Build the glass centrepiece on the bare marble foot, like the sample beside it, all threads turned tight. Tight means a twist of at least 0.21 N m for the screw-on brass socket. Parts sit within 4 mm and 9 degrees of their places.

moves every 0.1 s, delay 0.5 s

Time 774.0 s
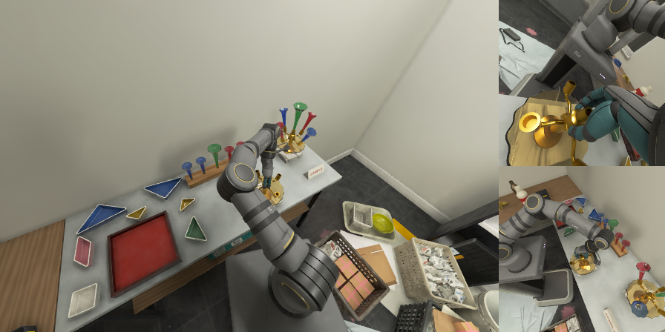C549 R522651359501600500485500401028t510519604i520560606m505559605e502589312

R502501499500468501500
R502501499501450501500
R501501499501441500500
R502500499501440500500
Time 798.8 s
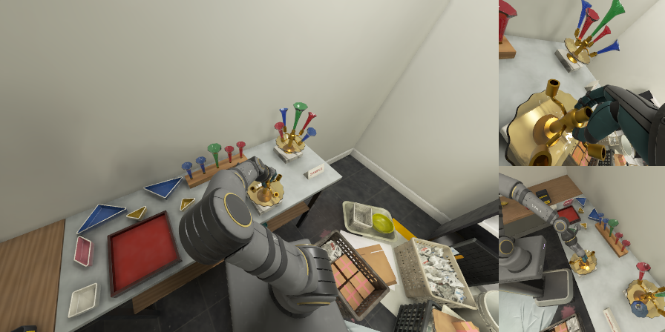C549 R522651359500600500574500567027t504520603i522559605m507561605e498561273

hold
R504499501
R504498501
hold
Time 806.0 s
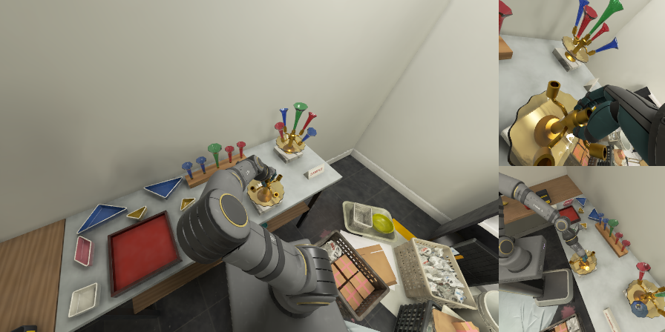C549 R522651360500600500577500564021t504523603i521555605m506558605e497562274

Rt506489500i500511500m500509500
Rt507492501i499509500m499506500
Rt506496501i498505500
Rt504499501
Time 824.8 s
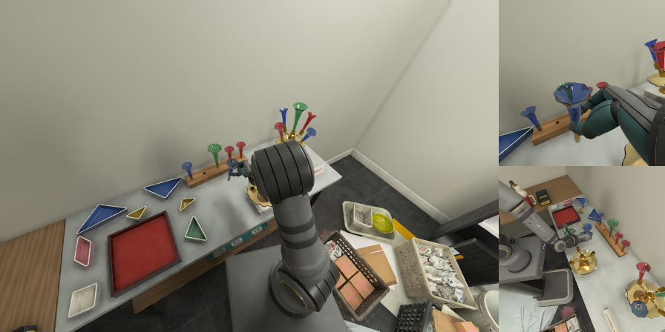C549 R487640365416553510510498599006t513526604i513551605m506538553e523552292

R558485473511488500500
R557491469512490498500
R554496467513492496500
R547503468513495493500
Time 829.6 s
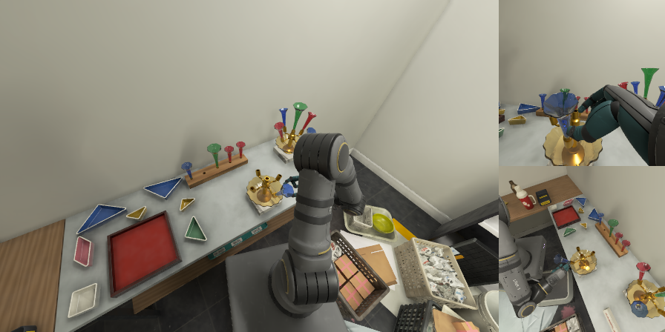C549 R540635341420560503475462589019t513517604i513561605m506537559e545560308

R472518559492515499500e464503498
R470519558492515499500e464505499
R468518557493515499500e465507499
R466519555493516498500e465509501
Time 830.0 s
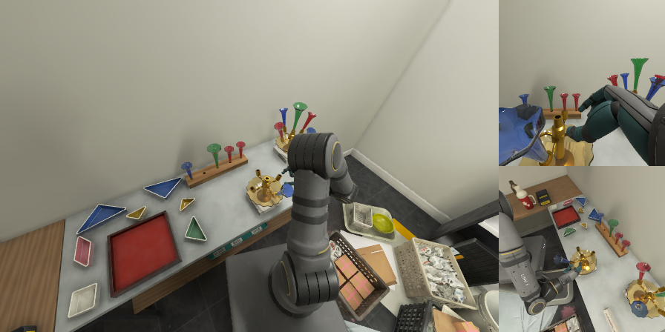C549 R538638357420560507487472595020t512517604i513562605m506537562e542560309

R464519554493516498500e465513502
R464520553493517498500e465517504
R463521553493517498500e465522506
R463522552494518499500e466527508
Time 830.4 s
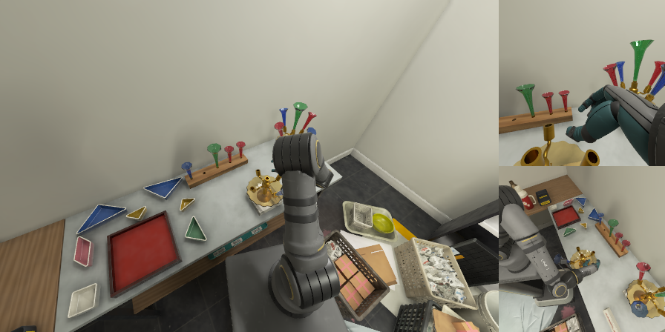C549 R528644378423562514504483598020t512517604i513562605m506537562e534562310

R463524549494518499500e466533510
R464526545494517498500
R470524535495515498500
R477521524496512498500
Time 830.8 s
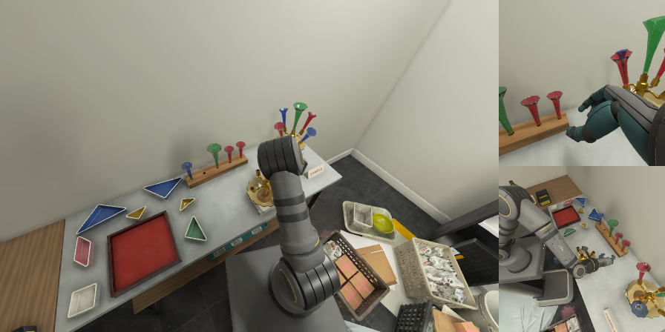C549 R515650397428565522522491597020t512517604i513562605m506537562e527567312

R487514512498508499500
hold
hold
hold
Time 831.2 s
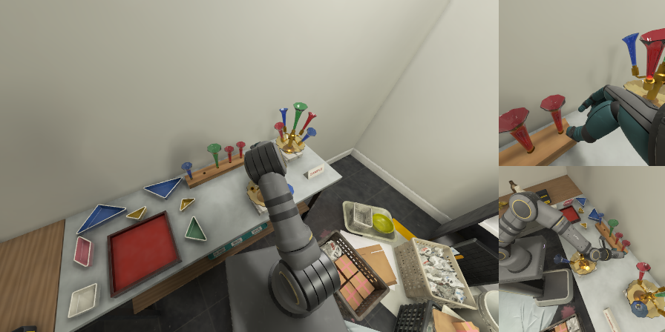C549 R503659415434569531541498591020t512517604i513562605m506537562e519575316

hold
hold
hold
R503501499
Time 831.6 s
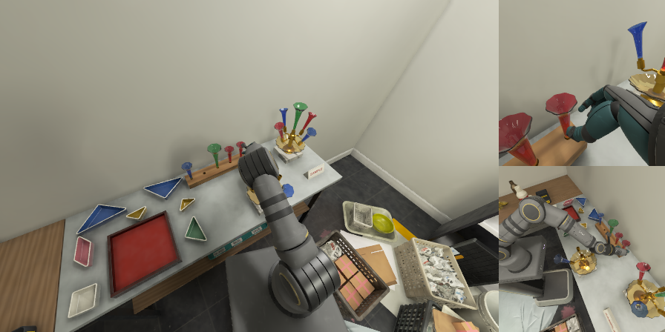C549 R498663419438570535549500587020t512517604i513562605m506537562e515581317

hold
hold
hold
hold
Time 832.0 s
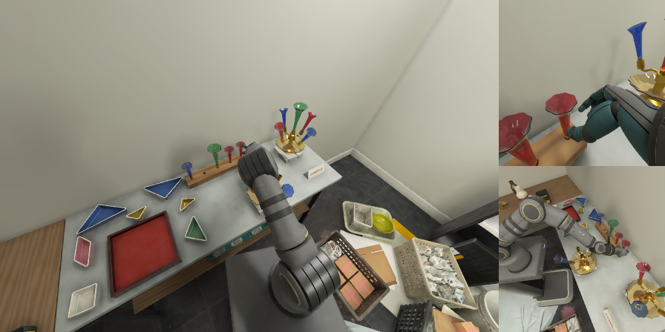C549 R498663419438570535549500587020t512517604i513562605m506537562e515581317

hold
R497506502
R492513505t500503500i500498500
R488517507t500505500i500496500
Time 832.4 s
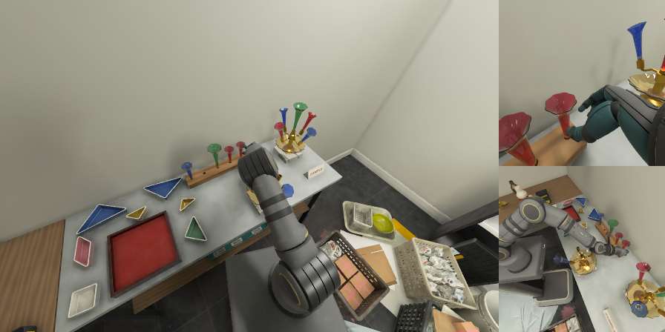C549 R498663419438570535549500587020t512517604i513562605m506537562e515581317

R489516507t500505500i500496500
R493510504t500505500i500496500
Rt500504500i500496500
Rt500504500i500496500
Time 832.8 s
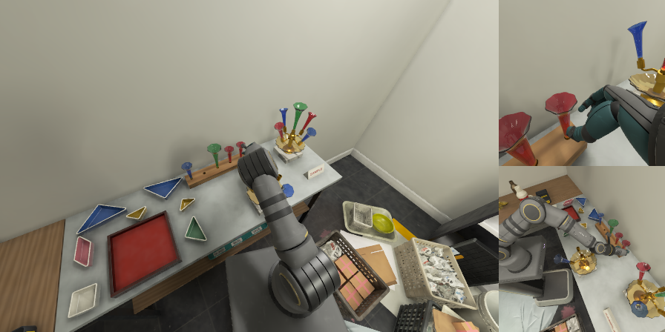C549 R497664420438570535549500587020t512517604i513562605m506537562e515582318

Rt500504500i500496500
R502500499t500504500i500496500
Rt500504500i500496500
Rt500501499i500498499
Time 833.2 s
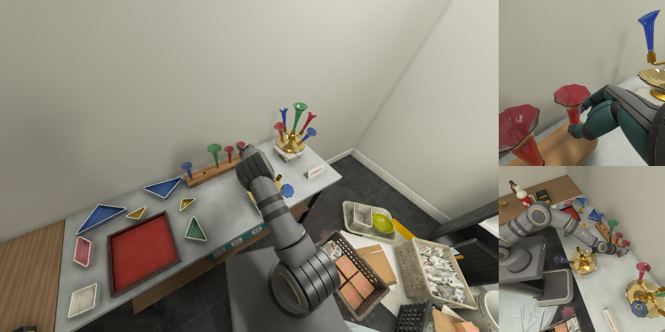C549 R493669422438570535549500587012t513522604i513558605m506537562e514587319

Rt501505498i501495498m500500499
Rt501509497i502491497m500500497
Ri501492498
Rm500500497
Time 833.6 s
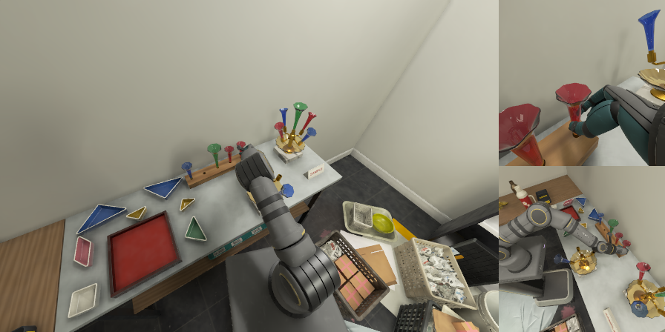C549 R493669422438570535549500587007t513526605i513554605m506537562e513588319

Rm500500497
hold
Rm500500497
R502499498
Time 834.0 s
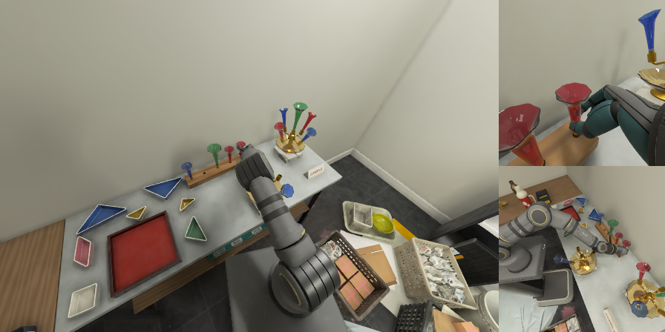C549 R493669422438570535549500587005t513527604i514553605m506537561e513588319

hold
Rm500500498
R502500499
hold
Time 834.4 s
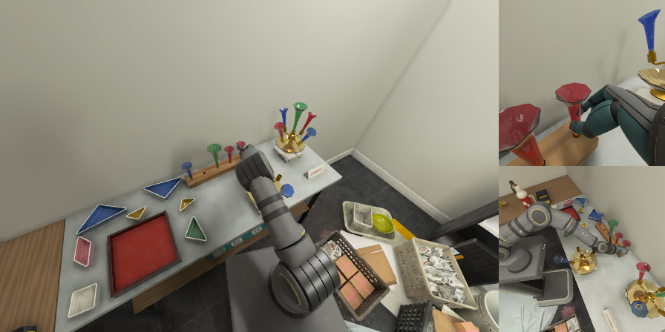C549 R493669422438570535549500587005t513527604i513553605m506537557e513588319

Rm500501498
R502494499
R502484499
R504473497
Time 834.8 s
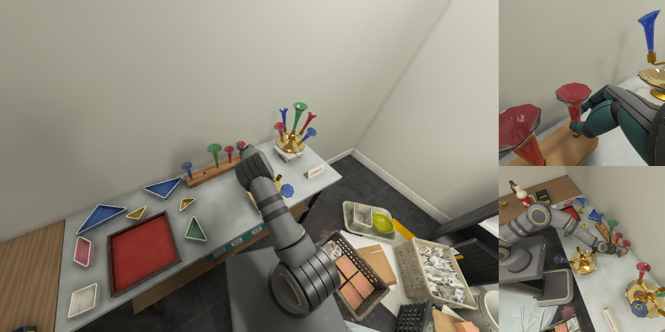C549 R493669422438570535549500587005t513527604i513553605m506537555e513588319

R507466495500500501500
R514463488e501478489
R525463480499501502500
R535465470499501503500
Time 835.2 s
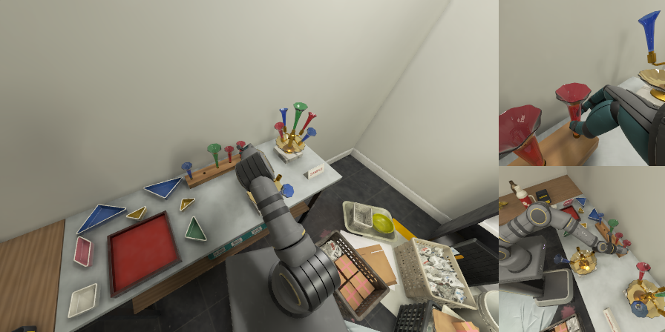C549 R492668422438570535549500587006t513527604i513553605m506538553e513587319

R542468464498502504500
R545471461497503504500
R547474460496503504500
R549475460496504505500e516472473
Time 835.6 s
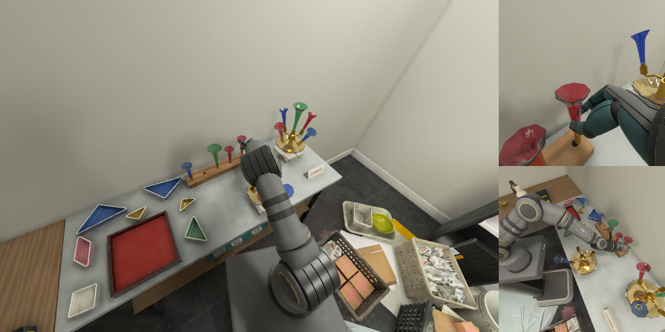C549 R495656420437570535549500587006t513527604i513553605m506538553e517578317

R549476459495504506500
R550477459495506506500
R549477459494506507500
R550477460493507508500
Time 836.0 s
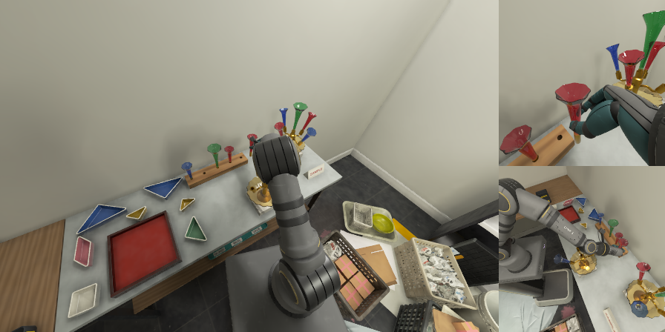C549 R506646410436568536552504586006t513527604i513553605m506538553e524564308

R549477460492507508500
R546480461492508508500
R541486465492508508500
R532494471493508508500
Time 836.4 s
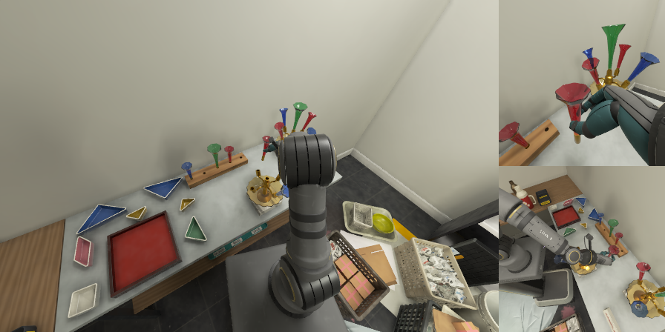C549 R524636394433565536557513582006t513527604i513553605m506538553e534553298

R521504479493507507500
R511509487495505505500
R506508494497503503500
hold
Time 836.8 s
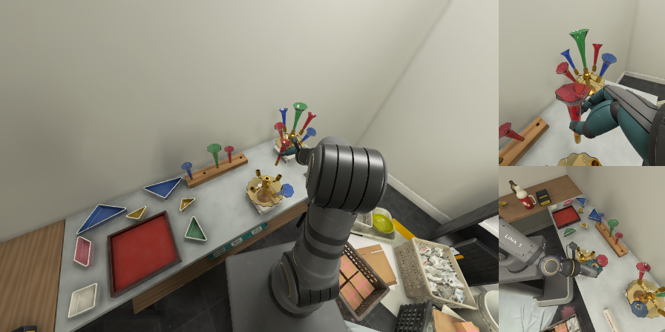C549 R539628380430562537562525574006t513527604i513553605m506538553e542546284

hold
hold
R502502501
hold
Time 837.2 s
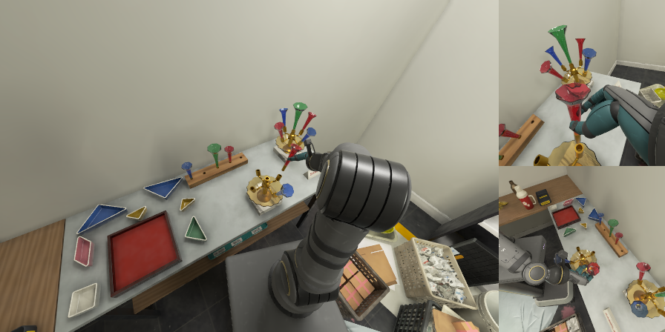C549 R546628373429559538565535567006t513527604i513553605m506538553e545545278

R502503502
R503504502
R503504502
hold
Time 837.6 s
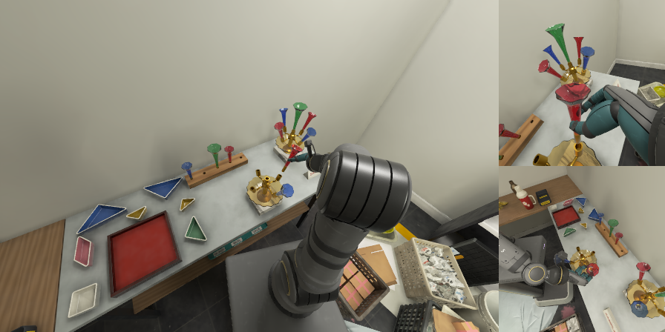C549 R546628372429559539565536567006t513527604i513553605m506538553e545545278

Rt500508498i502492497
hold
hold
hold
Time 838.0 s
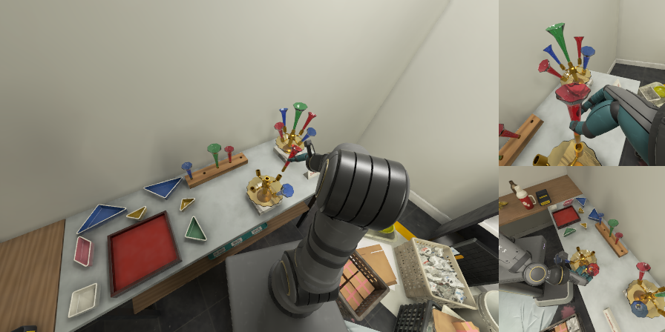C549 R546629373429559538565536567006t513527604i513553605m506538553e545545279

hold
hold
R501508498499500502500
R499514495498500504500
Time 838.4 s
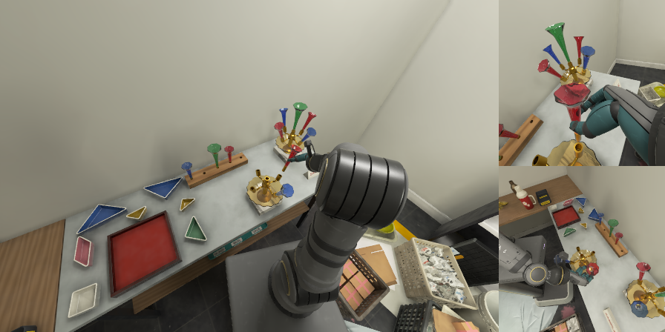C549 R546629373429559538565536567006t512527604i514553605m506538553e545545279

R498517495
R498515496
R499512498500500501500
R499511498
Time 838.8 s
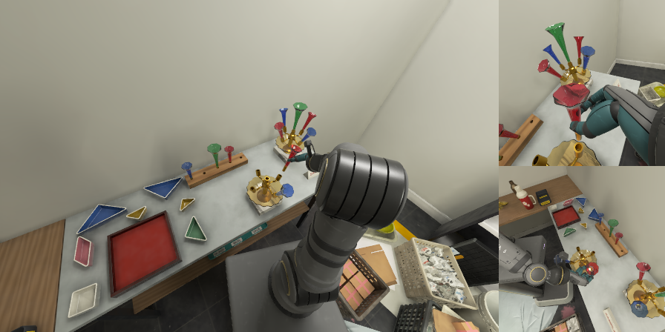C549 R546629373429559538565536567006t512527604i514553605m506538553e545545279

hold
Rt502508498i500492498
hold
R503501501
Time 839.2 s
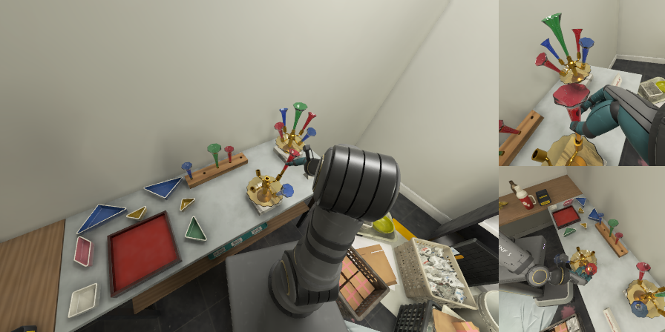C549 R544634371427557538564539566006t512527604i514553605m506538553e544546281

hold
hold
hold
hold
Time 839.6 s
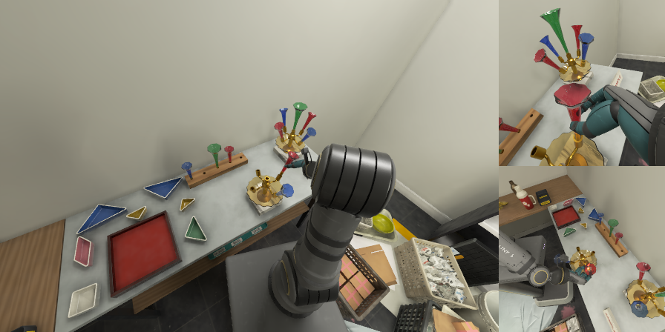C549 R544636370426556538564540566006t512527604i513553605m506538553e544546283

R503500501
hold
R503499501
hold
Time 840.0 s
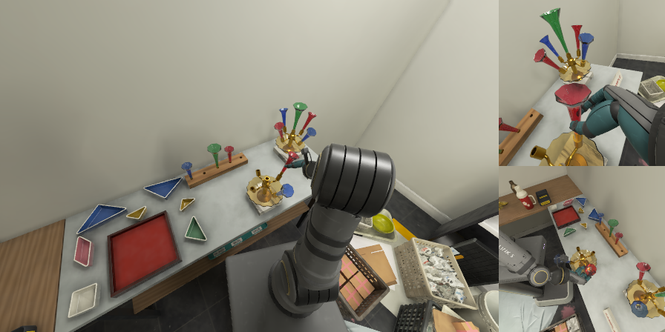C549 R544636370426556538564540566006t512527604i513553605m506538553e544546283

hold
hold
R501507500
R499513499t502506498i501494498
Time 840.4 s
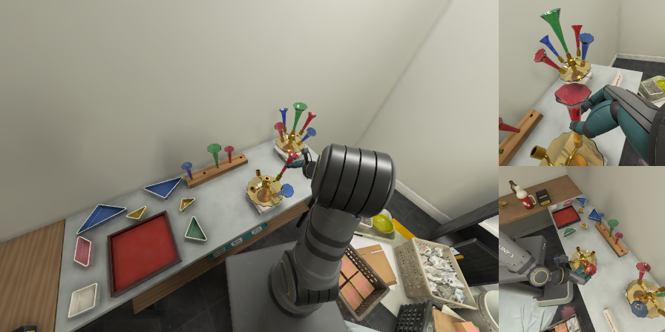C549 R544636370426556538564540566006t512527604i513553605m506538553e544546283

R499514499t500502500i500498500
R500510500t500499500i500501500
Rt500499500i500501500
Rt500498500i500502500
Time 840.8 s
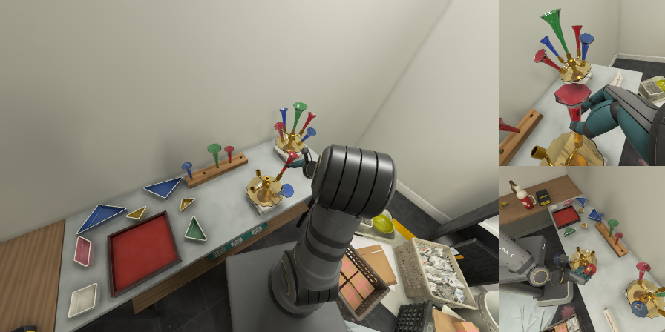C549 R544636370427557538564539566006t512527604i513553605m506538553e544546283

Rt500497500i500502500
R503500501t500497500i500503500
hold
hold
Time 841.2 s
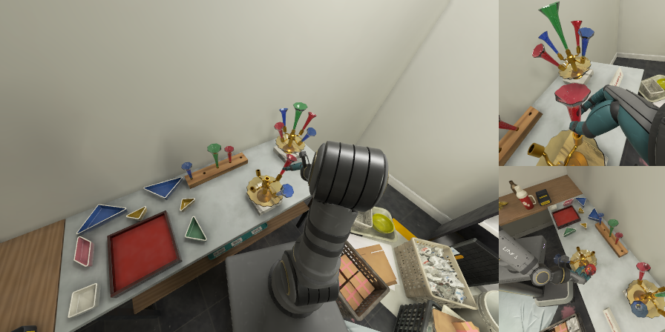C549 R542640370426556538564540566007t512526604i513554605m506538553e544547285

hold
hold
R510495497t500497500i500502500m500499504
R519488494501499499500m500498506
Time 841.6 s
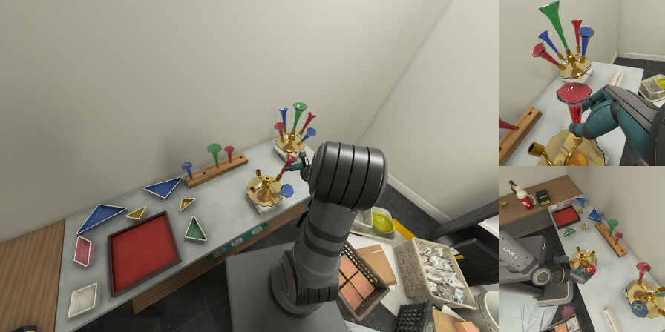C549 R542640370426556537564540566012t512523604i513557605m506538553e544547286

R529478491502496497500t501495500i500503500m500498506
R533472492503493494500i500503500m499500505
R531468496504490491500m499501504
R523468502504489489500t500498500
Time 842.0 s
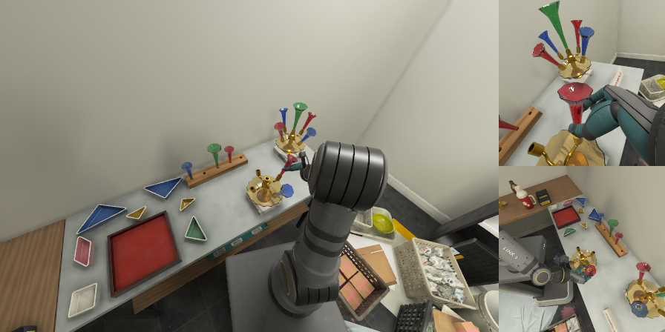C549 R542640369426556537564540566013t512522604i513558605m506538553e544547286

R509471510505488489500m500500502
R496475517505487490500
R479482524505486491500
R466489530504485492500
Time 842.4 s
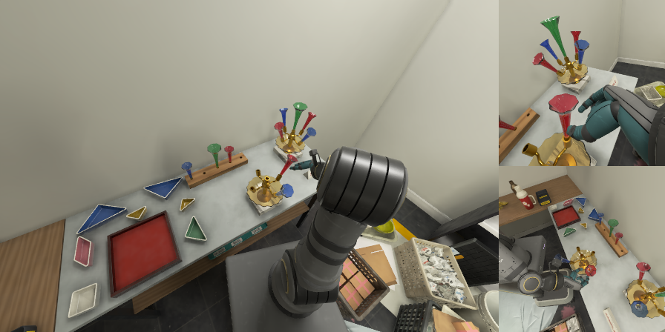C549 R551632366427559535562535570018t513518604i513561605m505536560e546545280

R455498534504486493500
R450506536504487494500
R448514535504489495500
R449520533504490497500
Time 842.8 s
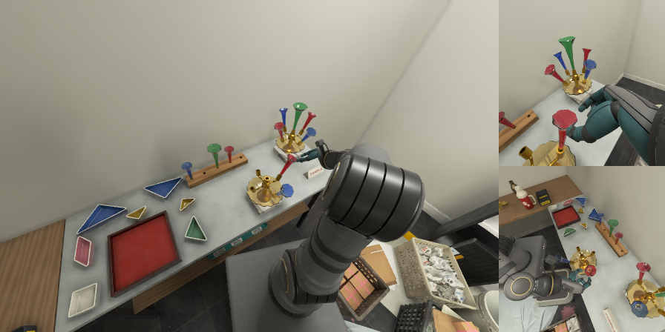C549 R553621370431567528555523581020t513517604i513563605m505536562e546544276

R450526532504492498500
R452530531504492498500
R453533531503493498500e472523542
R454536530503493499500
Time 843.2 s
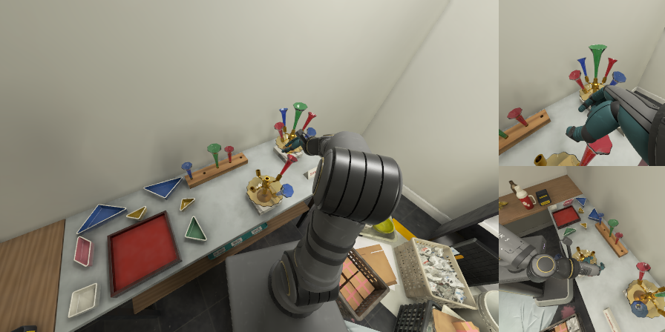C549 R537620381433571520542514590020t513516604i513563605m505536562e544545280

R455539529503493500500
R458542527503494500500
R460544526503494500500
R461546525503494501500
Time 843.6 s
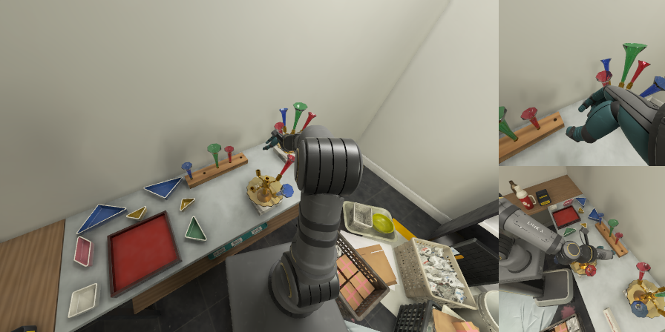C549 R519628392433573516532508594020t513516604i513563605m505536562e540549292

R463547523503494501500
R466547521504495501500
R473541515504496501500
R480532510503496502500
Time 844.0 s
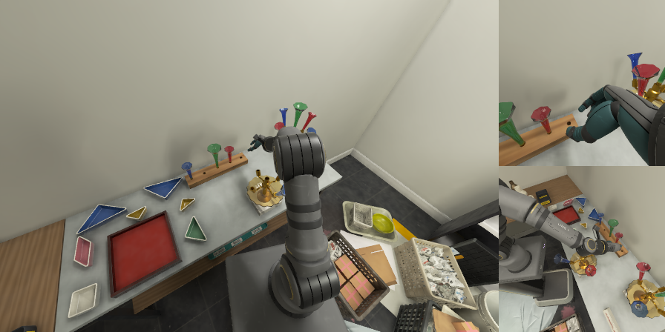C549 R502641402433573513524505597020t513516604i513563605m505536562e533558305

R490519504
R497509501
hold
hold
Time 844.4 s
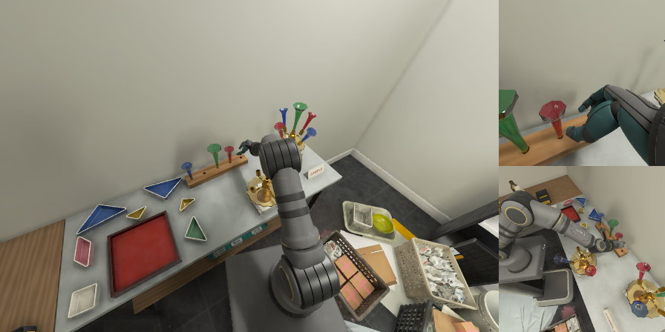C549 R488657411431572511517502598020t513516604i513563605m505536562e527572316

hold
hold
hold
R501501496
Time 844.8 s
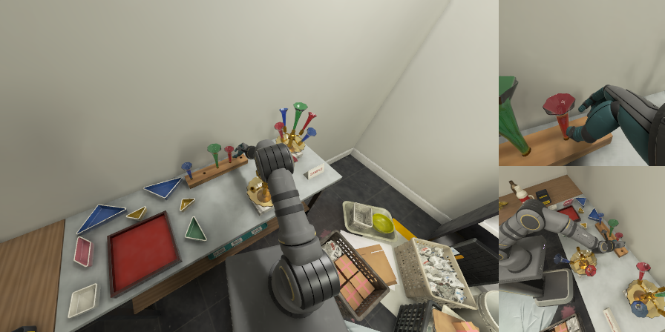C549 R484663413430570510515500599020t513516604i513563605m505536562e525580321

hold
hold
hold
hold
